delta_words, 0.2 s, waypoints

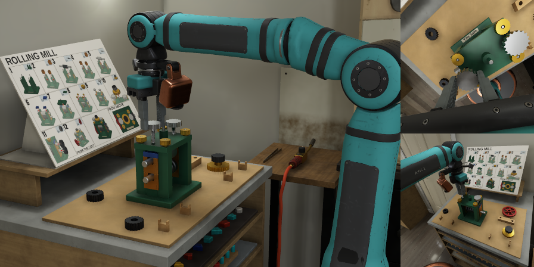R -116 367 1425, 0 100 0, 76 0 65, 38. Camera 576, 0 27 96, 100 0 0

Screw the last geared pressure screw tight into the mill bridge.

R right 1 down 7 close 38
